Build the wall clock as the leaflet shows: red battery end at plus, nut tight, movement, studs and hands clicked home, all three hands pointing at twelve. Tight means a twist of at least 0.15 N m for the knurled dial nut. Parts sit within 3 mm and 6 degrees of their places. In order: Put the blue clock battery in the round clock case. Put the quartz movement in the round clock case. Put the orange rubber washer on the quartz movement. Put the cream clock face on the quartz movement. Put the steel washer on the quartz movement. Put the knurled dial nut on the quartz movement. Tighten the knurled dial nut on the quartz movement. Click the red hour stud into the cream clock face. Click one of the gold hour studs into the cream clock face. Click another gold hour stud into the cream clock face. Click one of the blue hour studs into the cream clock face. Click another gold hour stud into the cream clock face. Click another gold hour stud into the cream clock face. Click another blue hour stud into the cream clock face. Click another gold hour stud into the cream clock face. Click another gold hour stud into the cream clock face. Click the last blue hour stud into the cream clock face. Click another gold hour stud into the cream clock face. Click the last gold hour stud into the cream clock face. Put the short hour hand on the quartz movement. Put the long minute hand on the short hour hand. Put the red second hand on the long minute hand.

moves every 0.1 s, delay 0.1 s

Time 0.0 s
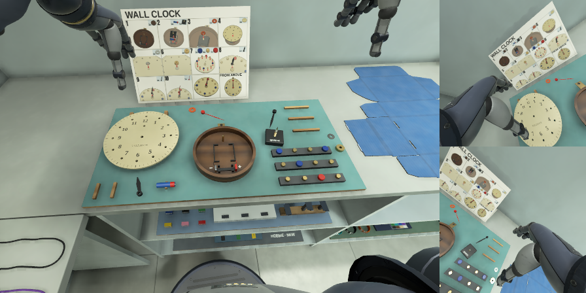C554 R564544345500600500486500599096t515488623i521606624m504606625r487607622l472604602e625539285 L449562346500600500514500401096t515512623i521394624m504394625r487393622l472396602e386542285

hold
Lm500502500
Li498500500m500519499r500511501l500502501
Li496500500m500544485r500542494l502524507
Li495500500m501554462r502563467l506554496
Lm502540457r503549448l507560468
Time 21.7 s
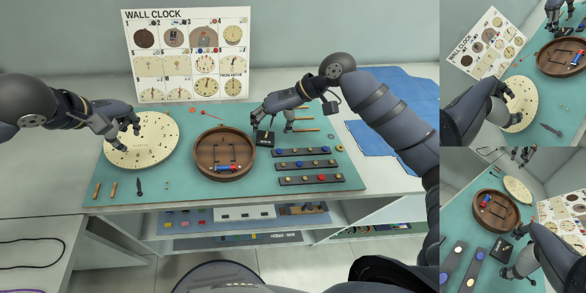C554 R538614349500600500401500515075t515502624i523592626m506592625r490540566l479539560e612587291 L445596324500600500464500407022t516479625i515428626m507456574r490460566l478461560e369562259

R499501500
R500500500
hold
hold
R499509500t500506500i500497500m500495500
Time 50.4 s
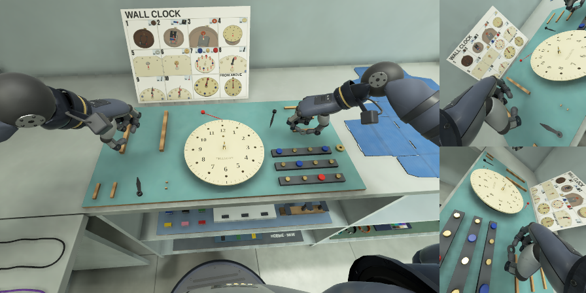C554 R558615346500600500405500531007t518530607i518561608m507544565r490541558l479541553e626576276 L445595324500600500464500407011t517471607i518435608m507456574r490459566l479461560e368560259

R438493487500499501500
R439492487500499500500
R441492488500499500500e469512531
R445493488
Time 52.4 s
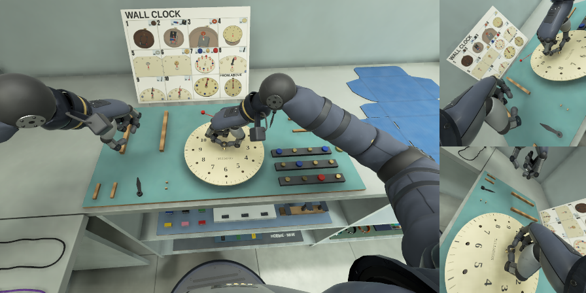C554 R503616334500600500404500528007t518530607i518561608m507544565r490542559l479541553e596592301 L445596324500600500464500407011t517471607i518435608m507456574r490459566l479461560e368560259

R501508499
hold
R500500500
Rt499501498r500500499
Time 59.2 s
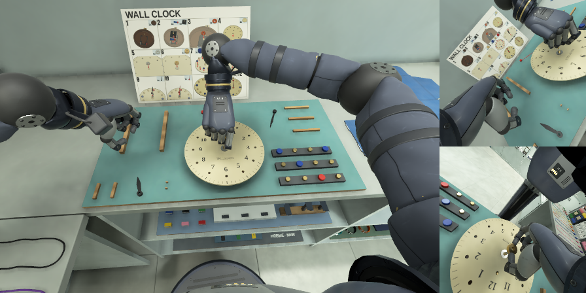C554 R503609333500600500504500400010t517529607i519563608m507545563r490543556l478542551e568559323 L445596324500600500464500407011t517471607i518435608m507456574r490459566l479461560e368560259

R499501500500500501500
hold
hold
R499504500
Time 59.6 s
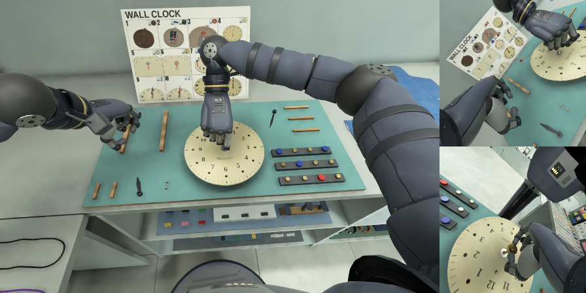C554 R503610333500600500505500400010t517529607i519563608m507545563r490543556l478542551e567560323 L445596324500600500464500407011t517471607i518435608m507456574r490459566l479461560e368560259

R498509500
R499513500e498503500
R500515501
R500514500
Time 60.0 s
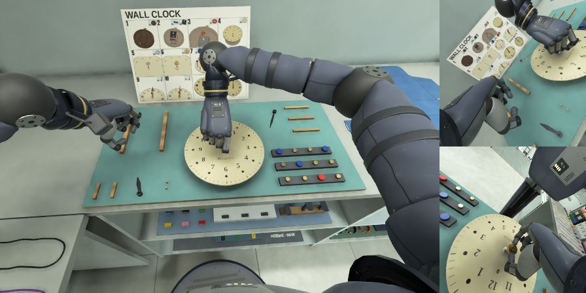C554 R502614333500600500505500400010t517529607i519563608m507545563r490543556l478542551e566562323 L445596324500600500464500407011t517471607i518435608m507456574r490459566l479461560e368560259

R500512499500501500500
R500506500500508500500
R500502501500517500500
R501500501500526500500
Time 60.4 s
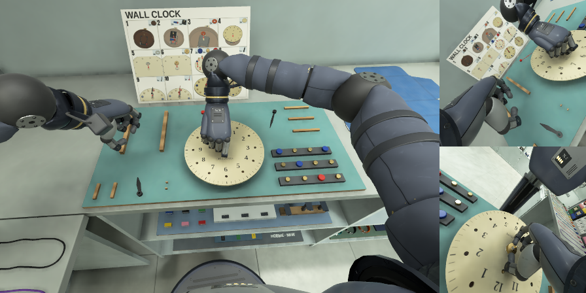C554 R502618333500600500496500400009t518529607i519563608m507545563r490543556l478542551e567564323 L445596324500600500464500407011t517471607i518435608m507456574r490459566l479461560e368560259

R501500501501533500500e528502494
R501500501500541500500
R501500501500547500500e542500487
R502501501500550500500
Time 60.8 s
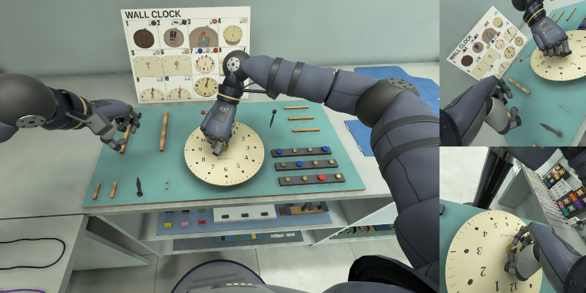C554 R502618334500600500446500416009t518529607i519563608m507545563r490543556l478542551e578565320 L445596324500600500464500407011t517471607i518435608m507456574r490459566l479461560e368560259

R502501501500551501500e543494482
R502501500500550501500
R502500500500548500500
R501500499500544500500
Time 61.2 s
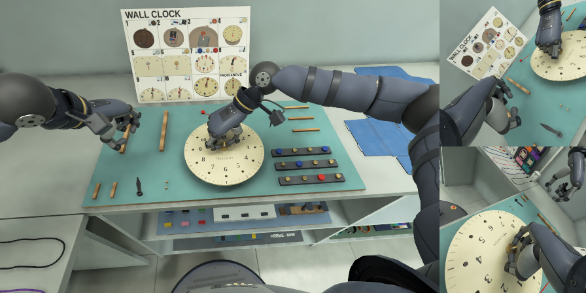C554 R503618334500600500403500475009t518529607i519563608m507545563r490543556l478542551e596563313 L445595324500600500464500407011t517471607i518435608m507456574r490459566l479461560e368560259

R501500499501540500500
R501501498500538500500e511502492
R501501498500540500500e506523492
R501501498500542500500e498535494
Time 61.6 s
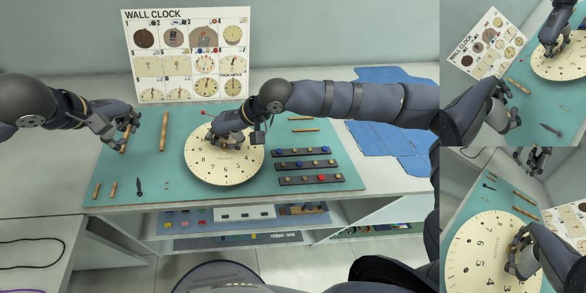C554 R504618334500600499406500534009t517529607i519563608m507545563r490543556l478542551e603561309 L445596324500600500464500407011t517471607i518435608m507456574r490459566l479461560e368560259

R501501498501545500500
R500501498501549500500
R500501498500551500500
R500500498500549499500e461514518
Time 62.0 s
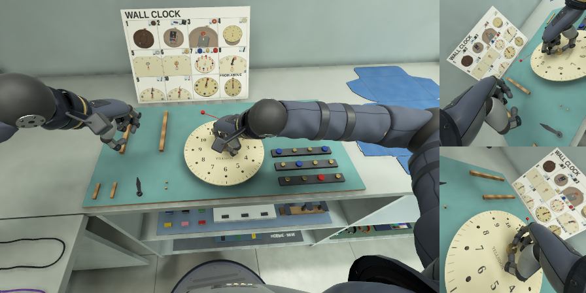C554 R504618334499600500449500586009t517530607i519563608m507545563r490543556l478542551e600572308 L445596324500600500464500407011t517471607i518435608m507456574r490459566l479461560e368560259

R499500499501534499500e469505515
R499500499501514499500
hold
R499500500
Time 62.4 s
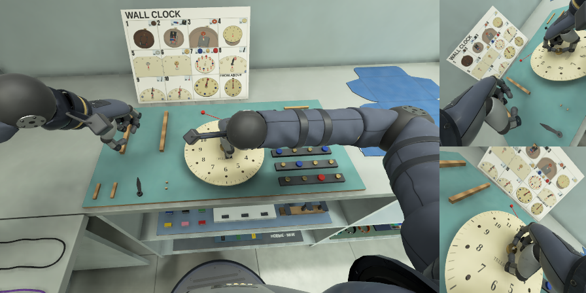C554 R504618333499600500486499599009t517530607i519563608m507545563r490543556l478542551e589576313 L445596324500600500464500407011t517471607i518435608m507456574r490459566l479461560e368560259

Rt502507497i500492497
R498500500t501503499i500496499
R498501500500499499500t500499500i501500500
R498501500500492500500t500498500i501502500
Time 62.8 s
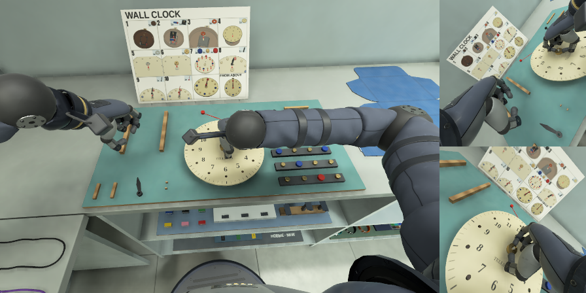C554 R504618333500600500486500599009t517529607i518563608m507545563r490543556l478542551e589576314 L445596324500600500464500407011t517471607i518435608m507456574r490459566l479461560e368560259

R498501500500482500500t499497500i500503500
R499500501500467499500t500497500
R500500501500454500500i500502500e533482486
R501499501500451501500e529474488
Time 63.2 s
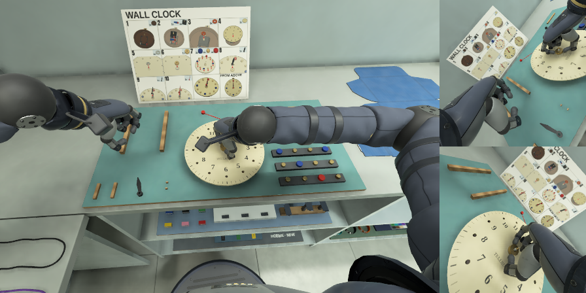C554 R503619333501600500451501587015t517526607i518566608m507545563r490543556l478542551e595574311 L445596324500600500464500407011t517471607i518435608m507456574r490459566l479461560e368560259

R500499501500454501500m500499502r500499502l500499501
R499499501500457501500t500501500i499500500m500499506r500498504l501498503
R499500501500458501500i499500499m500498507r500497505l501498506
R500499501500459500500m500500506r500499506l500500504
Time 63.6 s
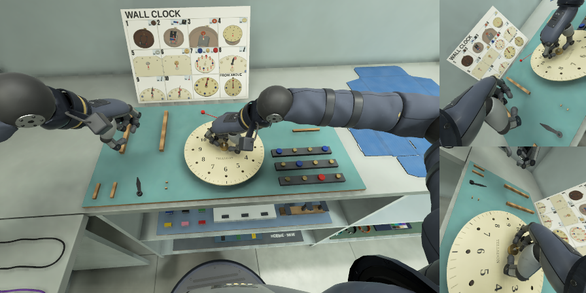C554 R503618334501600500411500545015t517525607i518567608m507544566r490542558l478541552e603565308 L445595324500600500464500407011t517471607i518435608m507456574r490459566l479461560e368560259

R499499501499459500500m500500505l500500503
R499500500499457500500r500501503l500500502e481503512
R499500499500454501500r500500502
R498499499500450501500m500500501r500500502l500500501
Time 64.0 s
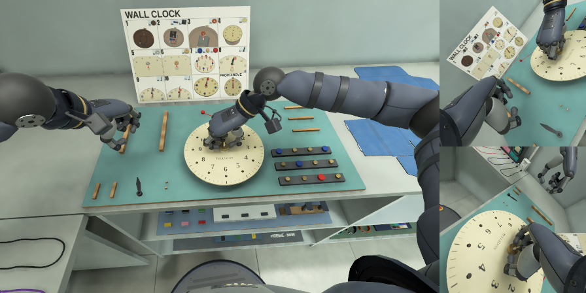C554 R503618334501600500403501476014t517526607i518567607m507543573r490541564l478540558e599564311 L445595324500600500464500407011t517471607i518435608m507456574r490459566l479461560e368560259

R498500499500445500500l500500501e458503520
R499500499500442500500
R499500499500441499500
R499500499500454499500l501499501e459496512
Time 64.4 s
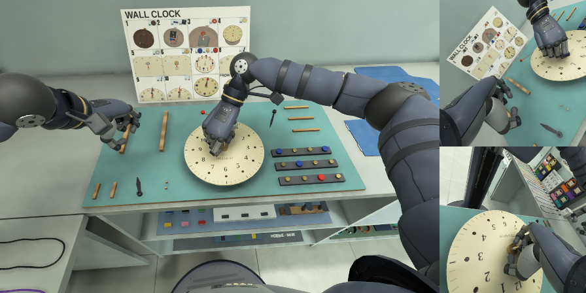C554 R502618333499600500451500413014t517526607i518567607m507543574r490541566l478540559e583566318 L445596324500600500464500407011t517471607i518435608m507456574r490459566l479461560e368560259

R500500499500477499500
hold
hold
hold
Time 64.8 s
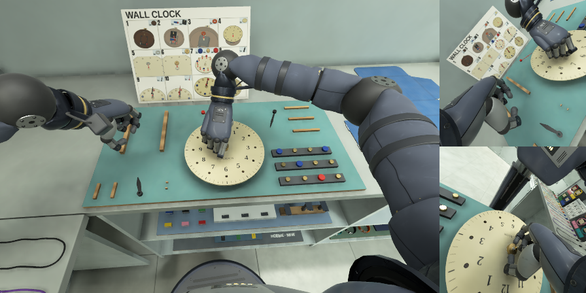C554 R502618333500600500480500402014t517526607i518567607m507543574r490541566l479539560e572565322 L445596324500600500464500407011t517471607i518435608m507456574r490459566l479461560e368560259

hold
Rt500504499i500496500
R500499500500501500500t500505499i500495500
R501500500500502500500
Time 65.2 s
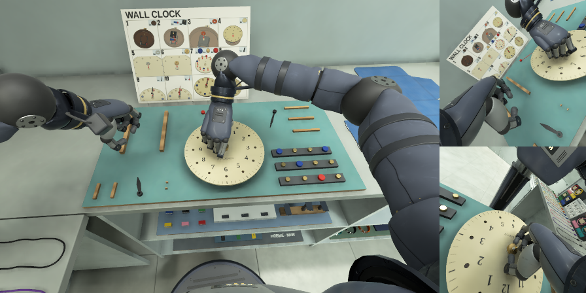C554 R502618333500600500480500402012t517527607i517566607m507543574r490541566l479539560e572565322 L445596324500600500464500407011t517471607i518435608m507456574r490459566l479461560e368560259

R501500500500503500500t500500499i500499499
R500500500500509500500t501503498i501496498m500500499r500500499l500500499
R500500500500519500500t501507497i501492496m500500497r500500497l500500497
R501500501501536500500t501509497i501492496l501500497
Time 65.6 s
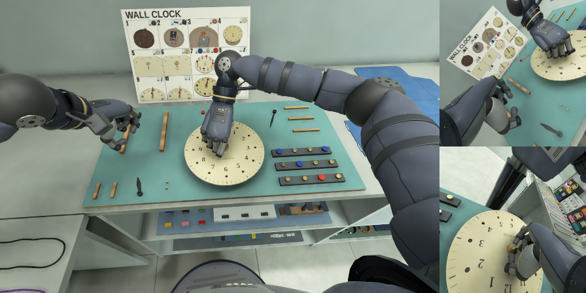C554 R502618333500600500470500405010t517529606i518564607m507543573r490541565l479539559e574566321 L445596324500600500464500407011t517471607i518435608m507456574r490459566l479461560e368560259

R501500501501551500500t501510497i501491497m500500497r500500497e545499485
R502500501500558500500m500500497r500500497l501501498
R502500500500558501500m500500497l500500498
R501500500500551501500t502509496i502491496m500500497r500500497l500500498e536492482
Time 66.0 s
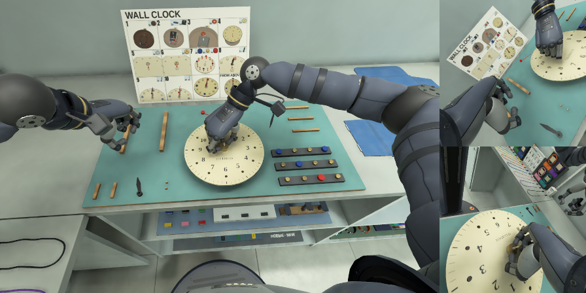C554 R503619334501600500413501451009t516529607i518564608m507543569r490541561l479540555e589566316 L445596324500600500464500407011t517471607i518435608m507456574r490459566l479461560e368560259

R501500499500544501500m500500497l500500498
R501500499500541501500m500500497r500501497l500501498
R501500498500540500500e513500491
R500500498500539500500m500501498r500501498l500501498e508520491
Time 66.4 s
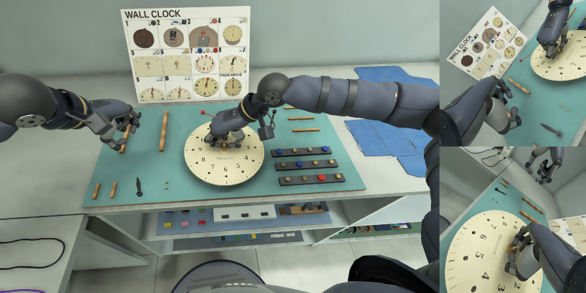C554 R503618334500600500401500515009t517529607i518564608m507543565r490541558l479540553e602562309 L445596324500600500464500407011t517471607i518435608m507456574r490459566l479461560e368560259

R500500498501540500500e502529493
R500501498501543500500
R500501498500546500500m500501499r499501499l500501499
R499501498500550499500
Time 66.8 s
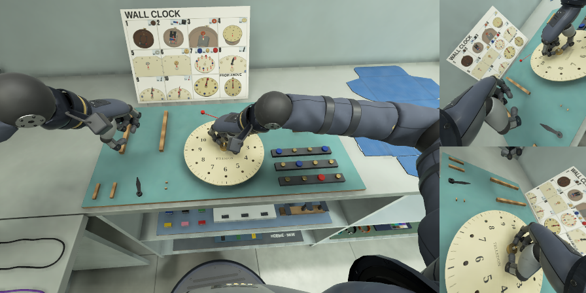C554 R504618334500600500428500569010t516529607i518564608m507544564r490542557l478541551e603570307 L445595324500600500464500407011t517471607i518435608m507456574r490459566l479461560e368560259

R499500498500555499500
R499500498501543500500e463514515
R498500499501520499500
hold
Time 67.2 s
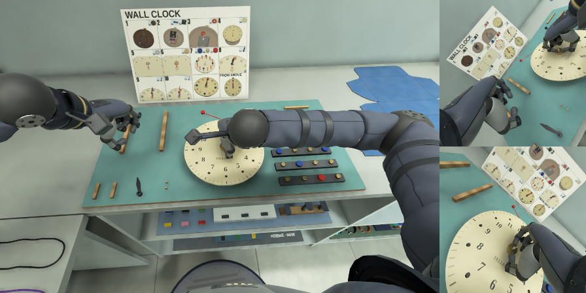C554 R504618333499600500485500599010t516529607i518564608m507545563r490542556l478542551e590578312 L445596324500600500464500407011t517471607i518435608m507456574r490459566l479461560e368560259

hold
Rt503509496i501491496r500501500
Rt501504498i500496498
R498500500500497499500t499500500i501500500r500499500
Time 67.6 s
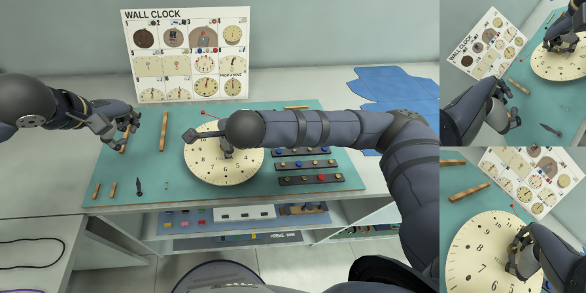C554 R504618333500600500487500599010t517529607i518564608m507545563r490543556l478542551e588578313 L445596324500600500464500407011t517471607i518435608m507456574r490459566l479461560e368560259

R498500500500490500500t499498500i500502500r500499500
R499500501500480500500t500497500i500503500
R500500501500464499500
R500500501500452499500t500498500e533480487
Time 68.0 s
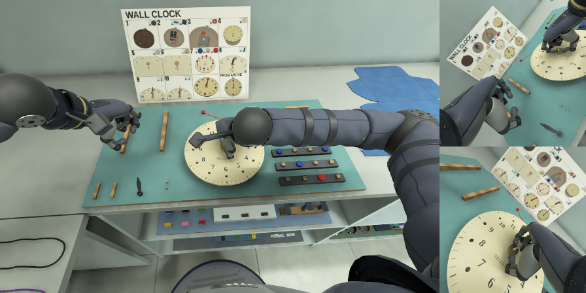C554 R504618333500600499465501594014t516527607i518567608m507545563r490542556l478542551e592577312 L445596324500600500464500407011t517471607i518435608m507456574r490459566l479461560e368560259

R500500501500451501500t500499500m500500501r500500501l500500501e528475489
R500499501500455501500t501500500m500499505r500500503l500499503
R499499501500457501500m500500506r500499503l501497504
R499500501500458501500m500500506r500499507l500499504
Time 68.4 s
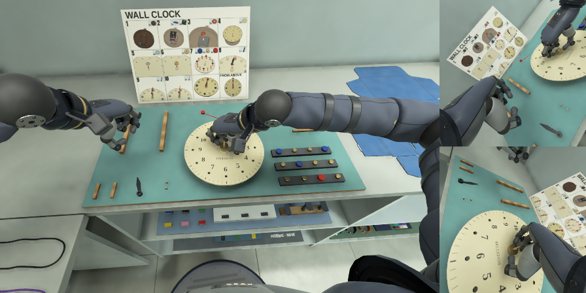C554 R503619334501600500413501549015t516526607i518567608m507544566r490542558l478541553e603568308 L445596324500600500464500407011t517471607i518435608m507456574r490459566l479461560e368560259

R499500501500459501500m500500505l500500502
R499500500500458501500m500499505l500500502
R499500500500455500500r500500502e480501513
R499500500500452500500l501500502
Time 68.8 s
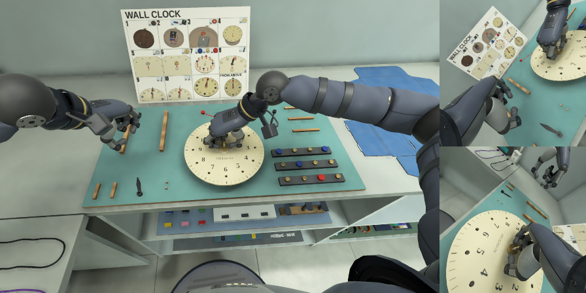C554 R503619334500600500401500489014t517526607i518567608m507544573r490541564l478540556e601566309 L445596324500600500464500407011t517471607i518435608m507456574r490459566l479461560e368560259

R498500499500448500500r500500501
R498500498499444500500l500500502e455502521
R499500499500441500500
R499499499500442500500l500500501
